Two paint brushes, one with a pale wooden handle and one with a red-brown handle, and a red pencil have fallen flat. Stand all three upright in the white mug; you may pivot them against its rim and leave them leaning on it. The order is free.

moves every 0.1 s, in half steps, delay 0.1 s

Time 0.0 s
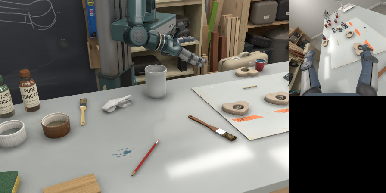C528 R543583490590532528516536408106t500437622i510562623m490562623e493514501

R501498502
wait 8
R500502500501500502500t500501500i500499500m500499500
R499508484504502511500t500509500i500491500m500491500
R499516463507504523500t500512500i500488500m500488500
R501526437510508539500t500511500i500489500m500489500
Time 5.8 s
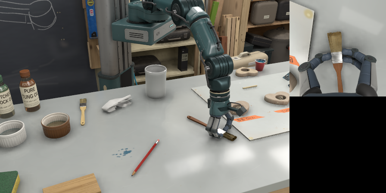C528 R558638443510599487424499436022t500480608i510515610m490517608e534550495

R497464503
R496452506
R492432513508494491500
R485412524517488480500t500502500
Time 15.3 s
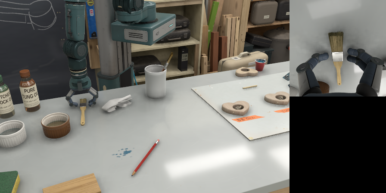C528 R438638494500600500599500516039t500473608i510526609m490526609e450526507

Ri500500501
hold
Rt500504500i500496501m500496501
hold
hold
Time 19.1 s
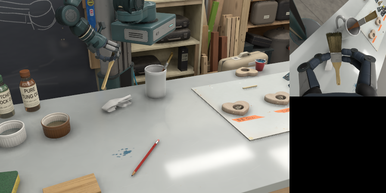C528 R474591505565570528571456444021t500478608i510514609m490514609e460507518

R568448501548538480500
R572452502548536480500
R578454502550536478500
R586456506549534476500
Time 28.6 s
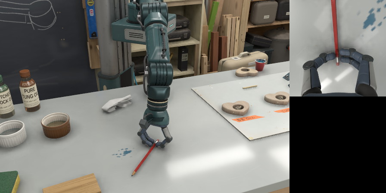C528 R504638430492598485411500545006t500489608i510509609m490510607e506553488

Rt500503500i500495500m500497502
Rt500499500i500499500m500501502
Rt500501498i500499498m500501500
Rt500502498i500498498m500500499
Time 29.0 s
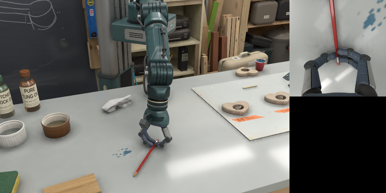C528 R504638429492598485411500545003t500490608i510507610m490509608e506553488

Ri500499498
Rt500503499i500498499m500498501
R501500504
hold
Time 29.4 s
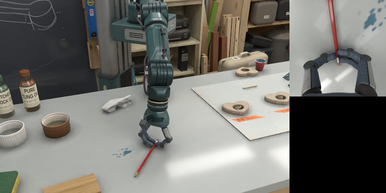C528 R504638429492598485411500545003t500491607i510507609m490509607e507553488

Ri500497499
R502502506
R503500524504496499500
R506498544508490498500
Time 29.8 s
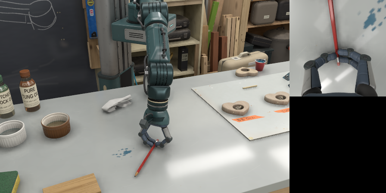C528 R504638430492599485411500545002t500491608i510507609m490508607e507551488

R507496563510486497500
R509496573510484497500e500442506
R507496575510484497500e498448507
R507496573510484497500m500498499e501458508
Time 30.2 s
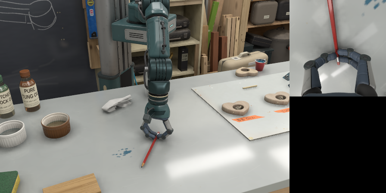C528 R507638443496599491406499535003t500491608i510506609m490509609e507539490

R506498572511484496500t500502499i500498499e501466510
R507500569511486496500e498472507
R506502559510488497500
R504502545508490498500m500499499
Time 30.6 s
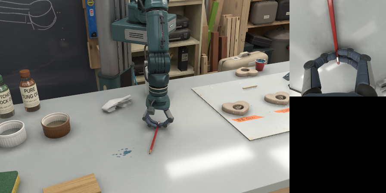C528 R508638458499600498403499524002t500491608i510506609m490508608e507532492

R502500527
R502500512
Rm500498499
hold
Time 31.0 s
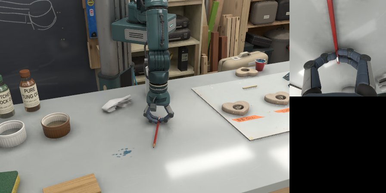C528 R509638463500600500402500521002t500491608i510506609m490508608e507531492

hold
Rt500501500i500499500m500499500
Rt500499500i500501500m500501500
Rt500498500i500502500m500502500
Rt500496500i500504500m500504500
Rt500495500i500505500m500505500
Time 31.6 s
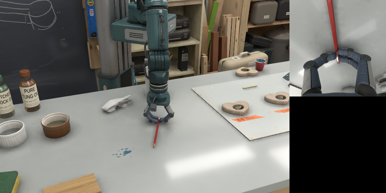C528 R509638463500600501402500521004t500490608i510507609m490509608e507531492

Rt500493500i500509500m500506500
hold
Rm500504501
hold
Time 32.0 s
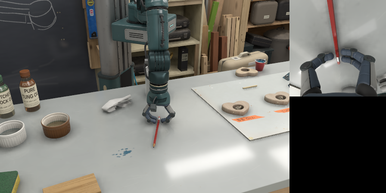C528 R509638463500600501402500521018t500483608i510515609m490515608e507531492

hold
hold
R498494501
R497478499
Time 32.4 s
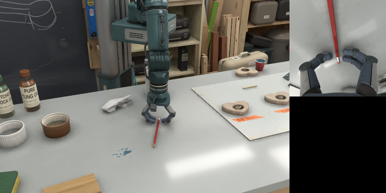C528 R509638463500600501402500521020t500482608i510517609m490517609e507531492

R498462492499498498500
R494466460499496498500
R489480426500496500500
R485492408500494500500
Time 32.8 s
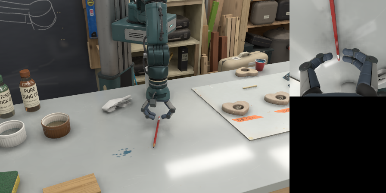C528 R508632456500600500402500519020t500482608i510517609m490517609e506532492

R487500406498494501500
R488512424498496501500
R492522444497496499500
R495526466
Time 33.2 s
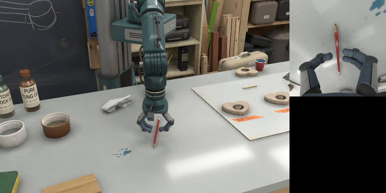C528 R505634438500600501401500515020t500482608i510517609m490517609e503551488

R498528486
R499520498
R501508502
Rt500500501i500500501
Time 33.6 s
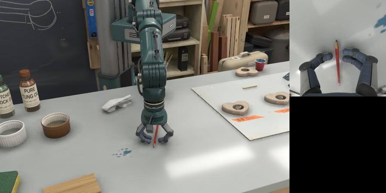C528 R505638435501600500401501515020t500482607i510516608m490516608e502559488

hold
Rt500502501
Rt500505501i500496501m500496501
hold
Ri500496501
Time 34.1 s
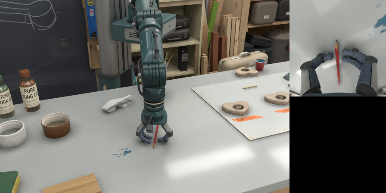C528 R505638435501600500401501515014t500486608i510514608m490514608e502559488

Rt500503501i500496501m500496501
Ri500496501m500496501
Rt500502501i500496501m500496501
Rt500503500i500496500m500496500
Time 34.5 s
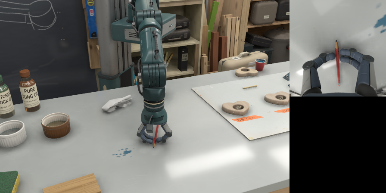C528 R505638435501600500401501515007t500488608i510510609m490510609e502559488

Rt500503500i500496500m500496500
Rt500503501i500496501m500496501
Rt500499500i500500501m500500501
Rt500501499i500499500m500499500
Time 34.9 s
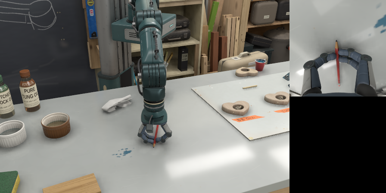C528 R505638435501600500401501515003t500490608i510507609m490507609e502559488

Ri500499499m500499499
Rt500503498i500498499m500498499
Rt500503499
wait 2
R501492502
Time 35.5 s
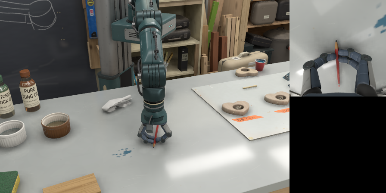C528 R504638435501600500401501515003t500490607i510507608m490507608e502559488

R501480502
R501466502
R499452504499498496500
R499432517501492485500
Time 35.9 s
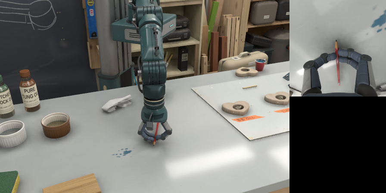C528 R505633435501600500401501514002t500491607i510507608m490507608e502551488

R497416530503486470500
R495414544504482455500
R496418552505478444500
R496422554501474439500
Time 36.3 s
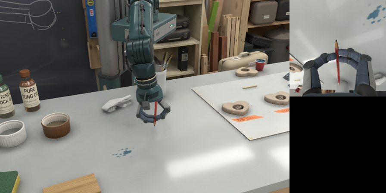C528 R505616441526596503404526504002t500491607i510507608m490507608e492532491

R499424557497474438500
R501426563489472440500
R503430568482470443500
R505436574474470445500
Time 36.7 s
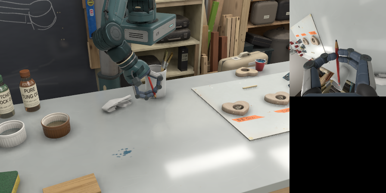C528 R506598456567574508429567480002t500491607i510507608m490507608e481523497

R508440579465470450500
R507444582459472456500
R508448584454472460500
R510452585449474466500e472464536
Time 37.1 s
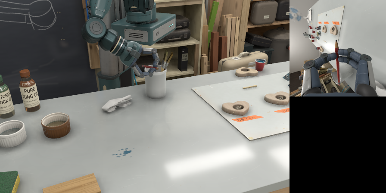C528 R508587471585553506456575450002t500491607i510507608m490507608e475514505

R511456587446478469500e474466538
R509460587445480471500
R512462584442482475500
R514464582443486478500
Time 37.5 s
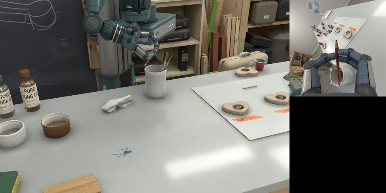C528 R510577489594535501481554418002t500491607i510507608m490507608e471506514

R512468576446488482500
R508476558458490486500
R506484538474494490500
R504492518487496494500
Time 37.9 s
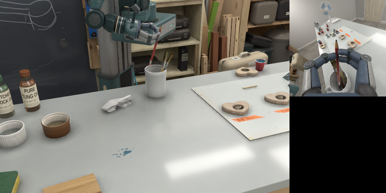C528 R512571503597523497492523403002t500491607i510507608m490507608e468503520

hold
R503500503
hold
R502500506498500501500
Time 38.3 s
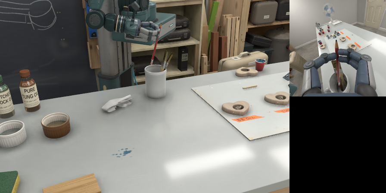C528 R512570504598521498493520402002t500491607i510507608m490507608e468503520

R500498521491496497500
R498498540481490493500
R498496559474486490500e480508509
R497500570469486487500e481520514
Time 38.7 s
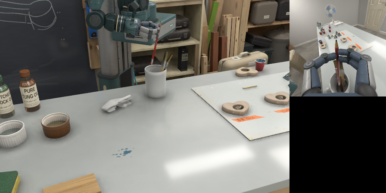C528 R512570510598518500498510401002t500491607i510507608m490507608e465504521

R499520563470488486500e470536505
R503542547478490490500e460556492
R500562527490494495500e460568481
R501574510
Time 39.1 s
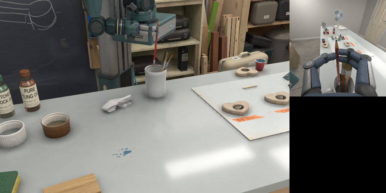C528 R511576522599509505506491401002t500491607i510507608m490507608e456515521

R503578501
R502578499499498503500e477576480
R503570501e486566488
R503556503
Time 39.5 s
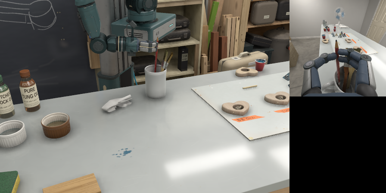C528 R511593522599509506506490401002t500491607i510507608m490507608e450532516

R503542501
R500530500
R501516502
R503504501
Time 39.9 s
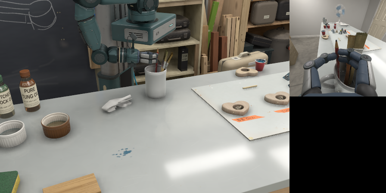C528 R511601523599509506507490401002t500491607i510507608m490507608e449539515

hold
hold
Rt500501500
Ri500499500m500499500
